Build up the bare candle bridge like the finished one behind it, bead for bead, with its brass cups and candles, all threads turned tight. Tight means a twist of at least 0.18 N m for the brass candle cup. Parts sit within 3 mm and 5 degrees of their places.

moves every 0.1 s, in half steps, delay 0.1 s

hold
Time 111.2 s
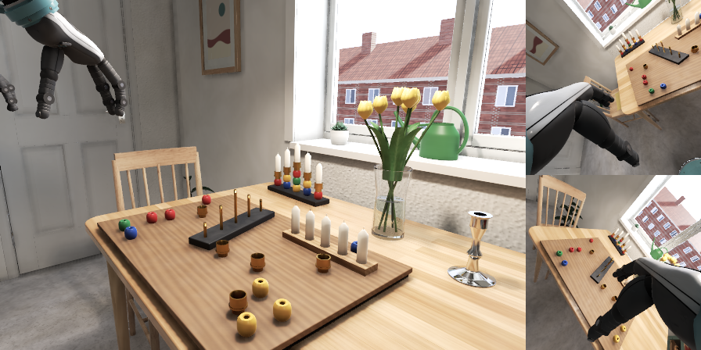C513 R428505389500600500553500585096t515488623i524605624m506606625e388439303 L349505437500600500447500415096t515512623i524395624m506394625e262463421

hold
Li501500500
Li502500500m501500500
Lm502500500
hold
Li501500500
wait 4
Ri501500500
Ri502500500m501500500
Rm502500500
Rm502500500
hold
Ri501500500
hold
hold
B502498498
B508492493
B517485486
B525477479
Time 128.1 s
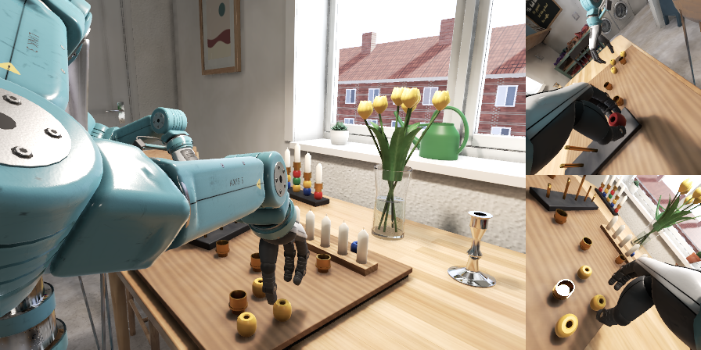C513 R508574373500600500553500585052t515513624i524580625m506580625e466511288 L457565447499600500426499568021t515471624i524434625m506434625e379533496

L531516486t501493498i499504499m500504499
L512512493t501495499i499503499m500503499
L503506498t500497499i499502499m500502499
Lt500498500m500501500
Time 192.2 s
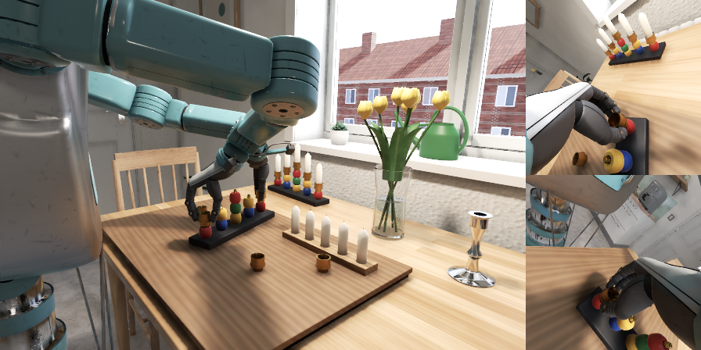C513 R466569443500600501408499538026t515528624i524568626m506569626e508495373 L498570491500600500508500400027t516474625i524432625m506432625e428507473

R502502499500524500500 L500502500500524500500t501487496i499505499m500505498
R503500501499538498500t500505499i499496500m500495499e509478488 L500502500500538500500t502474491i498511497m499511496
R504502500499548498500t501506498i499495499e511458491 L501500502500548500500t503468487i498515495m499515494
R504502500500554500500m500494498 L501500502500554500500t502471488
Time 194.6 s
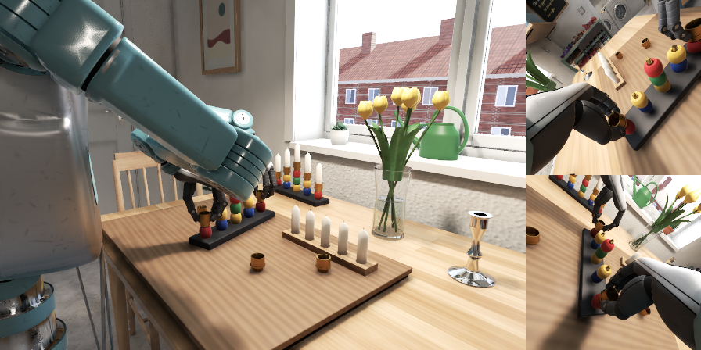C513 R465570443499600500595500532022t517529624i524565625m506566625e489526380 L498570491500600499432501573022t514471624i523434625m506434625e419504490

hold
R507500496499500498500t499511497i499496499m500496499 Lt502490497i500504499m500505498
R507500496499496498500t499503500i499499500m500499500 L501500497501496502500t500497500i500501500m500501500
R507500496499488498500t500499500i500501500m500501500 L501500497501486502500t500501500i500499500m500499500
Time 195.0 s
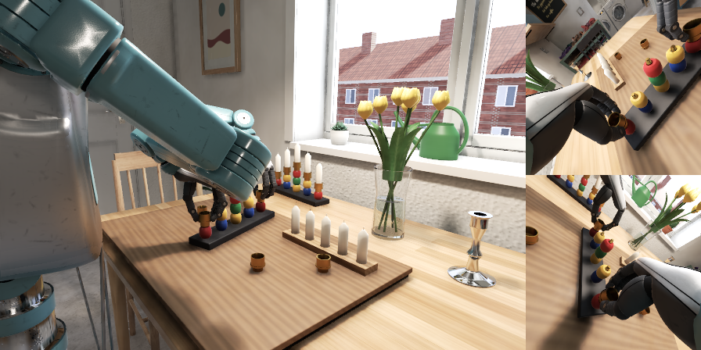C513 R465570443500600500595500531022t517529624i524565625m507566625e489526380 L498570491500600499432501573022t514471624i524434625m506434625e420504489

R507500496500470500500t500499500i500501500m500502500 L500500500503468501500t500501500i500498500m500498500
R505502497500452500500t499499499i500502500m500503500 L498502501502450499500t501501500i500497500m500497500
R503500498500438500500t499499499i500503500m500503500 L500502500500438500500t501501500i500497500m500497500
R500500500500432500500t499498500i500505500m500504500e547458457 L500500500500432500500t500504500i500496500m500496500
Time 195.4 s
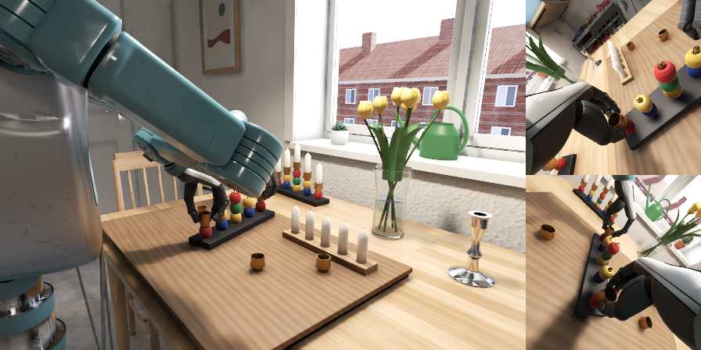C513 R466570443500600500584500554028t518525624i524567625m507568625e493523376 L498570491499600500415499552027t514474624i524432625m506432625e412505497

R500500500500430500500t499498500i500503500 L499498498499430498500i500498500
R499500498500428500500 L498500497499428498500t500504500e475502517
R499500498501428502500t499499500i500501500 L499500498499426498500t501502500
R500500500501422502500t499499500e534446460 L501500502500420500500i500499500
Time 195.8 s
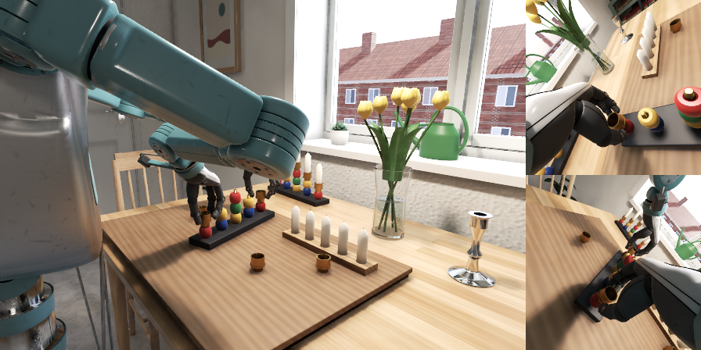C513 R466570443501600500546500589033t517523624i524571625m507571625e502515367 L498570490499600500400499505034t513478624i524429625m506428625e405504503

R500500500501412502500 L504498502500408500500t501500500
R501500497498406501500t499499500 L503500501499402498500t501500500
R502500499498408501500e526412515 L501500502501406497500
R500500500499414503500 L501500502502412499500
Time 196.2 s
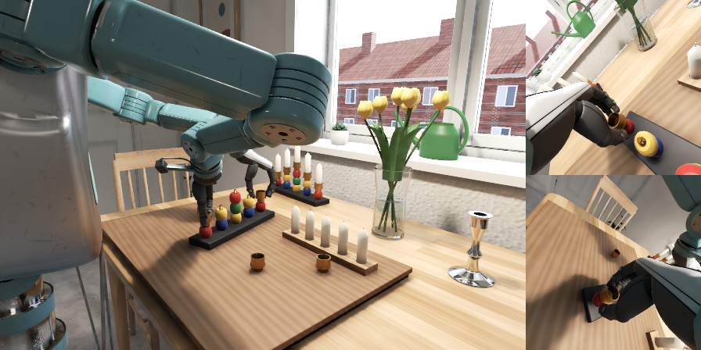C513 R466570442501600499484501599035t516522624i524572625m507571625e509502361 L498570491500600499418500443035t515478624i524428625m506428625e407508500

R501498502501430502500 L501498502501426502500
R504498502501444502500 L499500498501440502500
R503500501500450500500e495480526 L497500499500448500500
R501500502500450500500e496538498 L500502500500448500500
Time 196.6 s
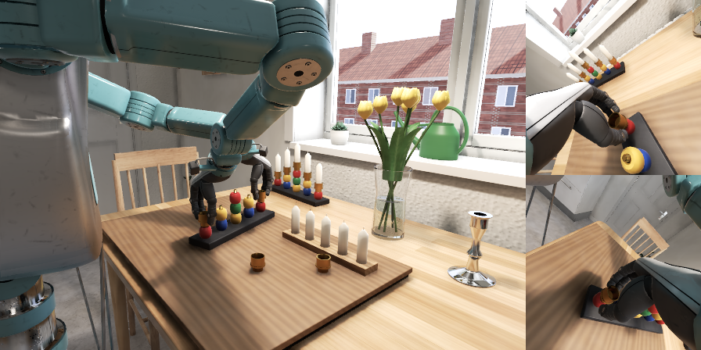C513 R466570443500600500440500580035t515522624i524572625m507572625e510484370 L498570491501600500456500410035t515478624i524428625m506428625e416511490

R497500499500438500500e493578488 L502502499501438502500e549486442
R499500498500424500500 L502500499501424502500e561472420
R499500498501434502500 L500498500500436500500
R497498499501464502500 L498498501500468500500
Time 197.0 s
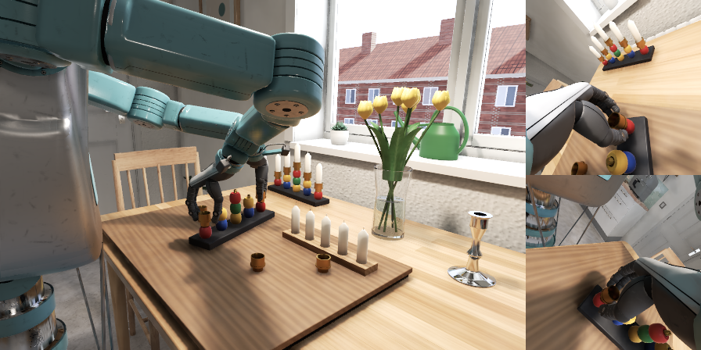C513 R466570443500600500413500550035t515522624i524572625m507572625e509495371 L498570491500600500496500400035t515478624i524428625m506428625e426508477

hold
L500500500
hold
Rt500502500i500498500m500498500 Lt500497500i500502500m500502500
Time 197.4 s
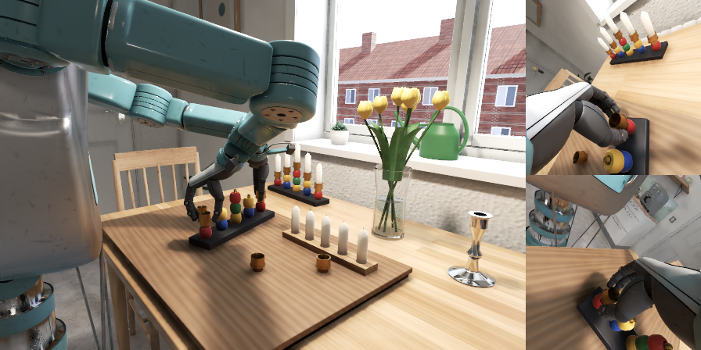C513 R466569443499600500407499536035t515522624i524572625m507572625e507497373 L498570491500600500510500400035t515478624i524428625m506428625e429507472

R500502500500502500500t500504500i500496500m500495500 Lt500495500i500504500m500505500
R501502502500504500500t500504500i500496500 L500500500500504500500t500495500
R502500499500508500500t500504500i500496500m500501500 L500500500500506500500t500495500i500504500m500505500
R502500499499510498500t500503500i500496500 L500502500500510500500i500504500
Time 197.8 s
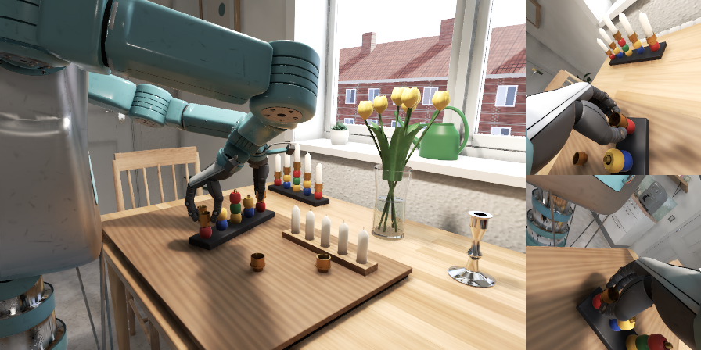C513 R466570443499600500407499538028t516525624i524568625m507569626e507497373 L498570491500600500508500400026t515474624i524432625m506433625e429507472

R502500499500518500500t500499500i499500500m500498500 L500502500500518500500t500496499i500501500m500501499
R500500500500526500500t500508498i499495499m500493498 L500500500500526500500t501485495i499505498m500506497
R503502501500540500500t502521493i498489497m499486496 L500500500500540500500t502474490i498511496m500511495
R503502501499552498500t503533486i498483494m499481492e511468484 L501500502500552500500m500512495e464500560
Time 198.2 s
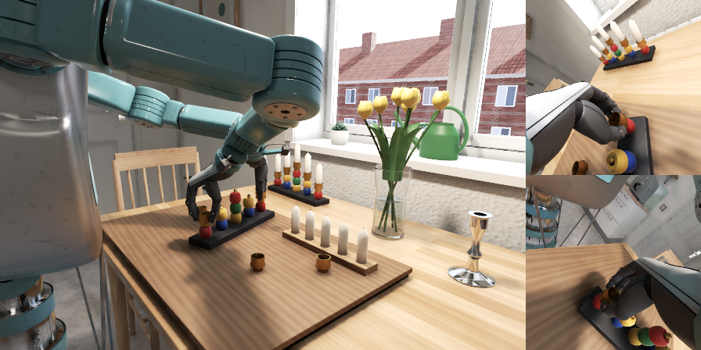C513 R466570443500600500414500551024t516529623i524567625m507569625e508496370 L498570491500600500493500400022t516471624i524433625m506434625e426508477

R504502502499558498500t503532486i498482494m499480492 L501500502500558500500t502474490i498512497m499513495
R504502500500558500500i497482494e507450500 L501500502500558500500t502474490m499514495
R504500500500556500500t503530487i497483494 L501500502498556501500t502475490
R502500499500554500500t502526489i497485495m499483493 L501500502498554501500t501477492i499511497m500512495
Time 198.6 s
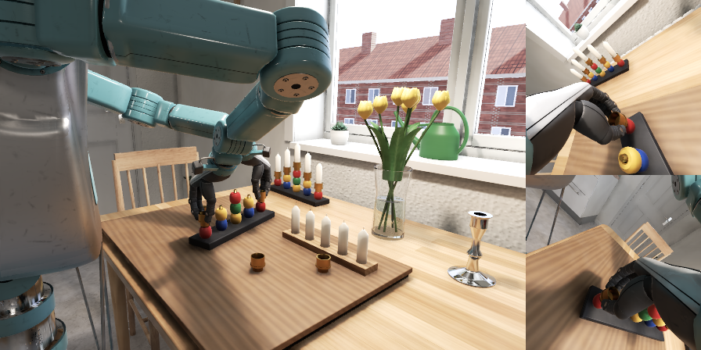C513 R465570443500600500438500578020t516532623i524565625m507568625e510488368 L498570491500600501458501409021t516470624i523434625m505434625e418508489

R503502501500554500500t501522492i498487496m499485495 L501500502497554499500t500480493i499509497m500510496
R503502501500562500500t501518494i498489497m499487496 L501500502497564499500t500483494i499508497m500509496
R504502500499582498500t500516495i498490497m499488496 L501500502498584501500t499485495i499507498m501508497e462480545
R506502501499596498500t500514495i498491497m499489496 L502500499500594500500i500506498
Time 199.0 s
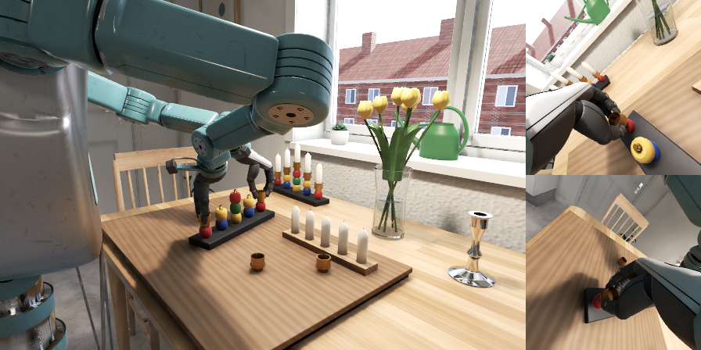C513 R465570443500600500480500598021t516531623i524566625m506568625e510497362 L498570491500600500419500441021t516470624i523434625m505434625e410508497

R507500500500592500500t500513496i499492498m500490497e471568513 L502502499500588500500i500507498e480470529
R509500499500582500500t499512496m500491497 L499502498498580501500t500483494i499508498m500509496
R509500499499576498500t499514496 L500500500498574501500t501481494m500511496
R506500499499572498500t498515495 L500500500500570500500t502480494i498509498
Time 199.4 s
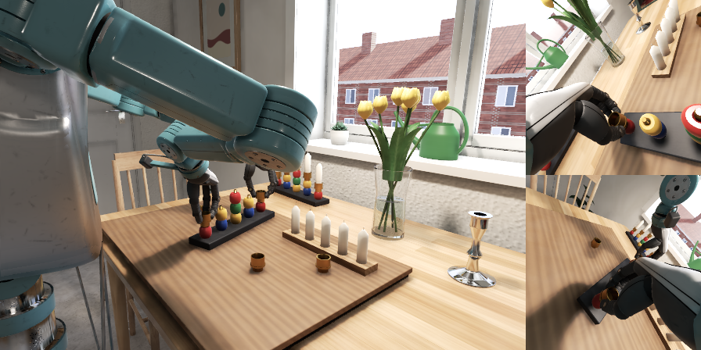C513 R465570443499600501542500591021t518530624i524566625m507567625e504512364 L498570491500600500400500499021t514470623i524434625m506433625e406502504

R506502499499568498500i498492498e465536543 L502500499500568500500t502478492i498510497m499513495
R508502498499566498500t497515495 L502500499501566502500
R508500498499564498500 L502500499501564502500t502479493i499510497m499512495
R508500498497562499500 L502500499500562500500
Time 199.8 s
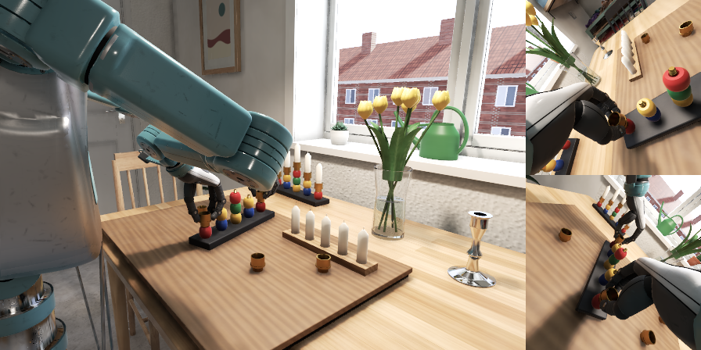C513 R465570443500600501579500561022t518529624i524565625m507566625e497520372 L498570491500600500411500545021t515470624i523434625m506434625e408503501

R507500496497558499500e464526536 L502500499500560500500t501481494i499509498m500511496
R507500496499540498500 L501500497500542500500
R506500494499518498500 Lt501483494i499508498m500510496
Lt501483495i499507498m500509497
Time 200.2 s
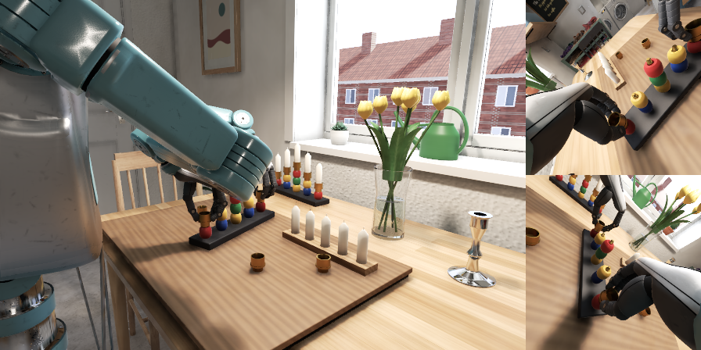C513 R465570443500600501595500532022t517528624i524564625m506565625e489526379 L498570491500600499432501573021t514470624i524435625m505434625e419504491

Lt502484495i499506498
Lt502485495m501508497
Rt498510497i499497499m500496499 Lt501491497i499503499m500505498
R507500496497496499500t500502500i500499500m500499500 L501500497503496501500t500498500i500501500m500501500
R506500494497484499500t500499500i500501500m500501500 L499500498503484501500t500501500i500499500m500499500
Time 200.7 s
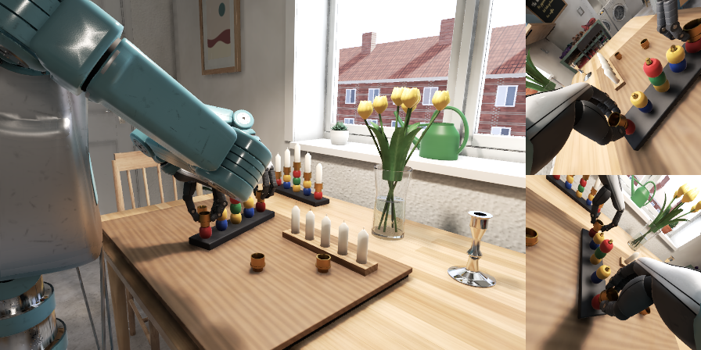C513 R465570443500600501595500531022t517528624i524564625m506565625e489526380 L498570491500600499432501573022t514471624i523434625m506434625e420504490

R504500495499464498500t500499500i500502500m500502500 L500500500501464502500t500501500i500498500m500498500
R503502498499448498500t499499500i500502500m500503500 L500500500500448500500t501501500i500497500m500497500e448498553
R502502499498438501500t499499500i500503500m500504500 L500500500500438500500t501501500i500497500m500497500
R501500497498434501500t499497499i500504500m500504500e545460458 L500500500500434500500t501503500i500497500m500497500
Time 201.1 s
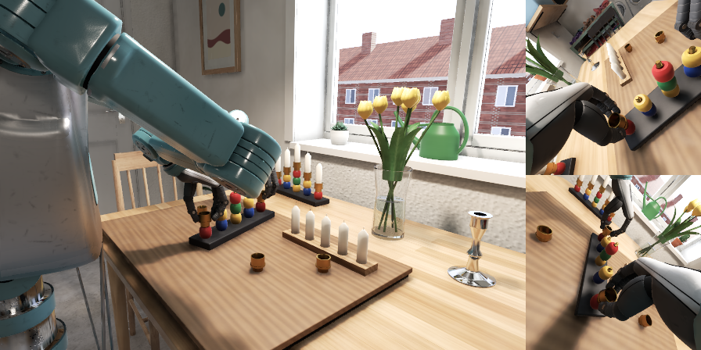C513 R466570443501600501586499551027t518525624i524566625m507567625e493523375 L498570491499600500417499556026t513474624i523432625m506433625e412504497

R501500497500434500500i500503500 L500500500500434500500i500499500
R500500500500434500500t499498500i500503500m500502500 L499500498499434498500t500503500i500499500m500498500e483484518
R500500500500434500500 L499500498499434498500t501502500i500499500
R500500500500432500500t498500501 L500500500500430500500
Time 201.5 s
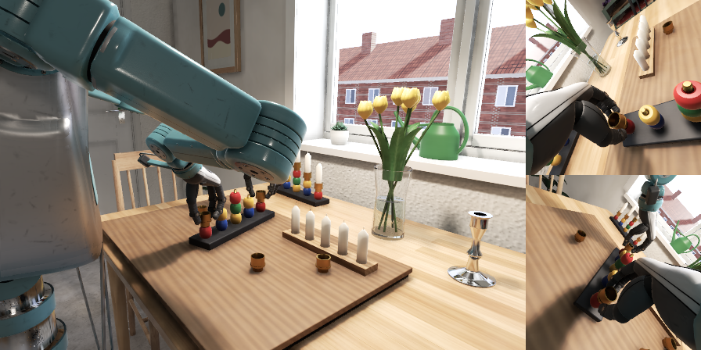C513 R466570443501600500553500585033t517522624i524570625m507571625e502515367 L498570491499600500401499512032t514476624i524430625m506430625e406500504

R499500498498420501500i500501500e533442470 L501500502500418500500m501499500
R500500500499410503500t499500500 L503498501499408498500i500499500
R500500500499410503500 L503498501501406497500t500501500
R499500498499412503500e519406531 L501500502502410499500
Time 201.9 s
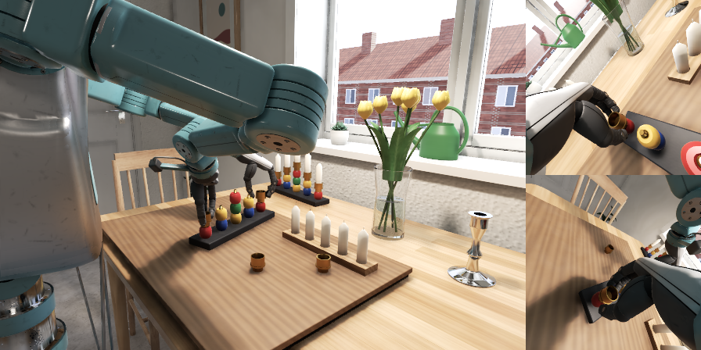C513 R466570443501600500498500600034t515522624i524572625m507571625e508504361 L498570491500600499410499456034t515477624i524429625m506428625e408503502

R500498500501424502500 L500500500500420500500
R502498503501440502500 L500500500500436500500
R504500502500450500500e496456540 L500502500500446500500e536502459
R504500502499452498500e496512509 L498502501501450502500
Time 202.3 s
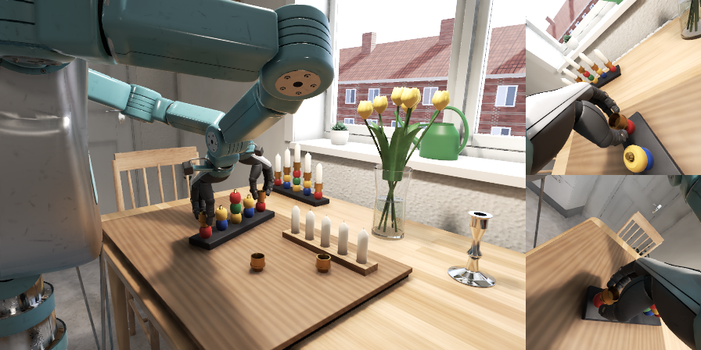C513 R466570442500600500450500587035t515522624i524572625m507572625e510486369 L498570491501600499444500417035t515478624i524428625m507428625e416506492

R498500501500442500500e495564491 L500500500501442502500
R497500499500428500500e487580498 L502500499500428500500
R499500498501426502500 L501500497500428500500
R499498498501452502500 L499500498501454502500
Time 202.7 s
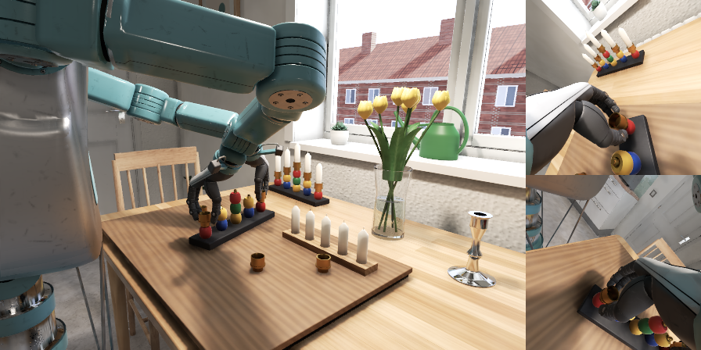C513 R466570443500600500417500555035t515522624i524572625m507572625e509494370 L498570491501600500490500401035t515478624i524428625m507428625e425506480

hold
R498500501500496500500
hold
hold
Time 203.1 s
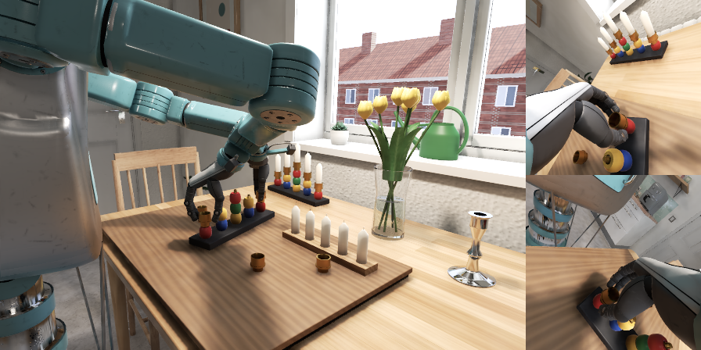C513 R466569443499600500407499536035t515522624i524572625m507572625e507498373 L498570491500600500510500401035t515478624i524428625m507428625e429505472

Li500499500
R500500500499502498500t500504500i500495500m500495500 Lt500496500i500503500m500504500
R502500499499504498500 L500500500500504500500
R500500500500508500500t500504500i500495500 L500500500500508500500m500504500
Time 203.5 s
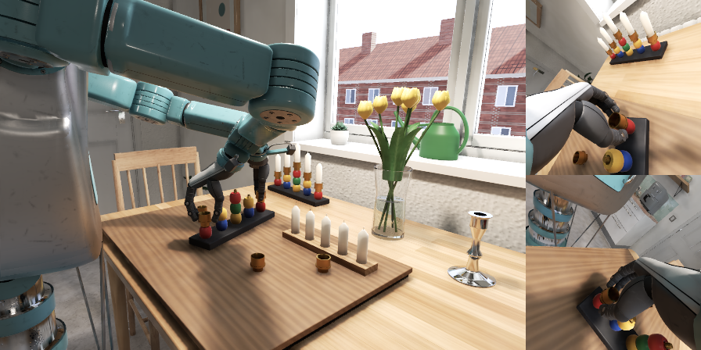C513 R466570443500600500407500537031t515524624i524570625m507570625e507498373 L498570491500600500510500400032t515477624i524429625m507430625e429505472

R502500499500510500500t500504500i500496500m500501500 L500500500500510500500t500497500i500503500m500504500
R502500499500518500500t500502499i499498499m500498499 L500500500500516500500t500497500i500503500
R502500499502526499500t501513496i499493498m499492497 L500500500500526500500t500497500i500503500m500503500
R503502501502540499500t502525491i498487496m499485495e511474484 L500500500500540500500t500501500i500499500m499500500
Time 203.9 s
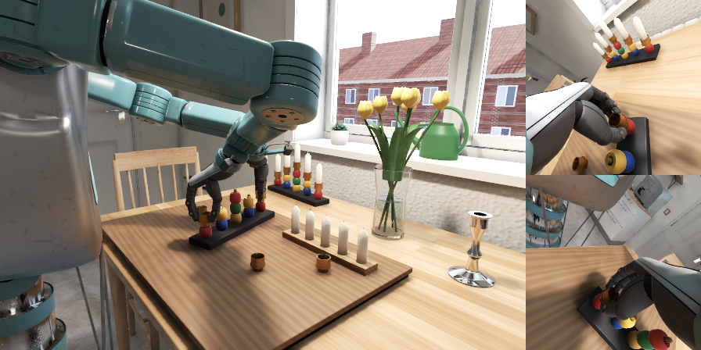C513 R466570443500600500411500546025t516528624i524567625m507569625e508497371 L498570491500600500499500400025t515473624i524433625m507434625e428506475

R504502502500552500500t504534485i497482494m499481492 L500500500500552500500t501486497i499505499m499506498
R506500501500556500500t503532486e510454494 L500500500499556498500t502473490i498512496m499513494
R506500501500556500500i497482494m499480492 L501502502499556498500t503467486i498516495m500516493
R504500500500554500500t502529488i498483495m499481493 L501500502498554501500t503471488m500515493e466490547
